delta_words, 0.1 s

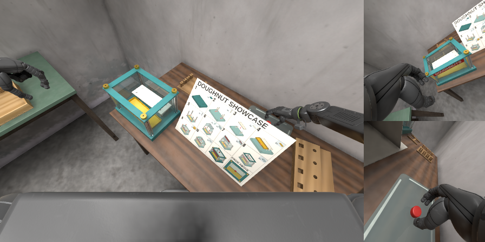R 475 611 377, 0 100 0, -58 0 82, 39, tips 12 14 105, 20 65 105, 5 66 105, -8 34 55, -18 33 50. L -410 279 273, 0 100 0, -42 0 -91, 35, tips 13 -16 105, 20 -63 106, 5 -63 105, -8 -34 56, -18 -33 50. Base. Head 0 58. Camera 669, 0 85 52, 100 0 0

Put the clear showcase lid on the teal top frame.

R left 1 down 6 away 1 open 1t500500500i500500501r500500499l500500500 L right 0 tipaway 0 open 1t501500500m500500500l500500500 B500500500
